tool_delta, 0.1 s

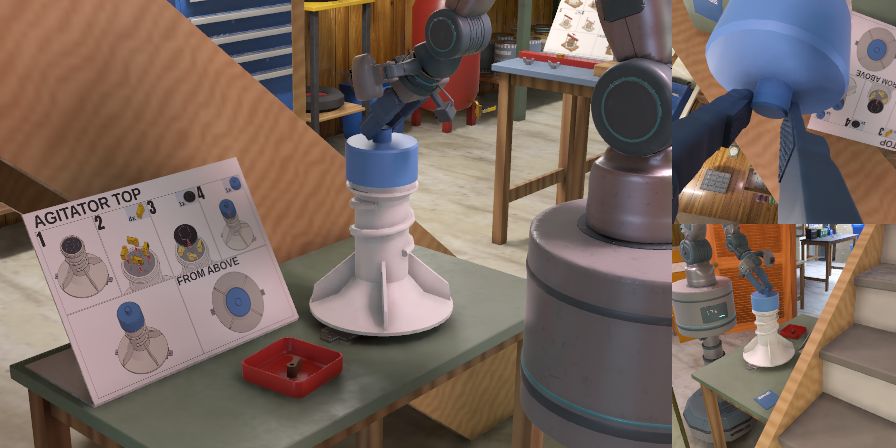R 55 440 1704, -50 71 49, -70 0 -72, 30. Base. Camera 778, 0 34 94, 100 0 0

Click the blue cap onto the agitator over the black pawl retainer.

R501499502500500500470 B500500500
